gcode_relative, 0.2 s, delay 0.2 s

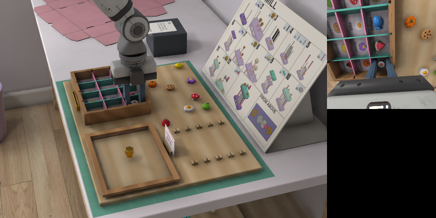R 580 55 35, -1 0 -100, 100 -4 -1, 26. Base. Camera 281 -1076 795, 26 79 -56, 95 -32 -1

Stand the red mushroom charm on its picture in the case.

G91 G1 X1.2 Y-0.3 Z18.9
